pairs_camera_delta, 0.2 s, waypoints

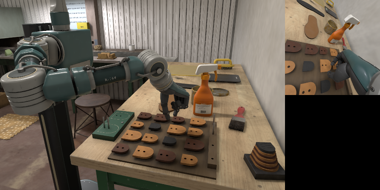R 102 67 737, 3 94 35, 77 -24 59, 10, tips 15 29 124, 15 65 125, 6 44 74, -10 40 66, -21 39 59. Camera 1314, -3 -94 -35

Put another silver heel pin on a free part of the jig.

position x=+57 y=+2 z=-9 rotation rx=-0.2 ry=+7.6 rz=+2.4 grip=+1 thumb thumb_x=+0 thumb_y=+0 thumb_z=+0 index index_x=-1 index_y=+0 index_z=+0 middle middle_x=+0 middle_y=+0 middle_z=+0 ring ring_x=+0 ring_y=+0 ring_z=-1 little little_x=+0 little_y=+0 little_z=+0
